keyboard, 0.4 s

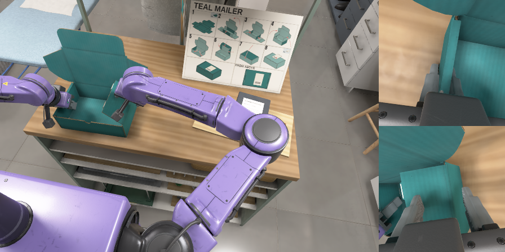R -169 634 537, -31 82 48, 90 41 -13, 63. L -401 724 567, 6 89 45, 99 0 -14, 13. Camera 749, 5 83 56, 100 -6 0

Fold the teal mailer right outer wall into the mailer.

R> a3 f50 k2 l20 x3 L> x9
